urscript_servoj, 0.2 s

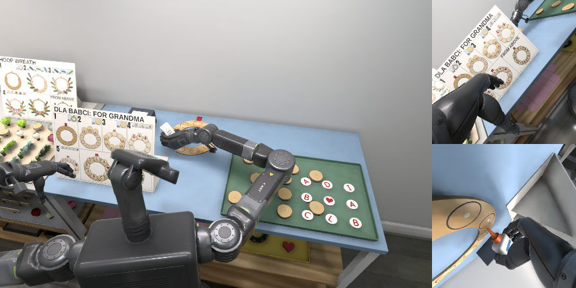R joints 110 47 -91 101 112 -27 -120, 642 -56 60, 87 42 -25, -49 80 -35, 38, tips 16 19 124, 20 72 125, 4 72 126, -13 72 121, -28 68 109. L joints 105 96 -42 130 120 -84 6, 340 309 146, 3 -3 -100, -79 61 -4, 96, tips 15 12 123, 21 -106 124, 4 -106 125, -13 -107 122, -28 -104 102. Torso joints 108. Base. Camera -246 -168 880, 70 -7 -71, -11 -99 -1
servoj([1.9144, 0.8211, -1.5882, 1.7684, 1.9494, -0.4640, -2.0916]) # right
rq_move(155) # right
set_thumb([0.016, 0.019, 0.124]) # right
set_index([0.020, 0.072, 0.125]) # right
set_middle([0.004, 0.072, 0.126]) # right
set_ring([-0.013, 0.072, 0.121]) # right
set_little([-0.028, 0.068, 0.109]) # right
servoj([1.8329, 1.6780, -0.7297, 2.2691, 2.0900, -1.4704, 0.1074]) # left
rq_move(0) # left
set_thumb([0.015, 0.012, 0.123]) # left
set_index([0.021, -0.106, 0.124]) # left
set_middle([0.004, -0.106, 0.125]) # left
set_ring([-0.013, -0.107, 0.122]) # left
set_little([-0.028, -0.104, 0.102]) # left
set_torso([0.108])
set_base([0.000, 0.000, 0.0000])

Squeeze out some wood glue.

servoj([1.8766, 0.7513, -1.5039, 1.5941, 2.0531, -0.5636, -2.2337]) # right
rq_move(195) # right
set_thumb([0.016, 0.031, 0.122]) # right
set_index([0.021, 0.065, 0.124]) # right
set_middle([0.004, 0.069, 0.125]) # right
set_ring([-0.013, 0.070, 0.121]) # right
servoj([1.8320, 1.6788, -0.7308, 2.2694, 2.0898, -1.4690, 0.1065]) # left
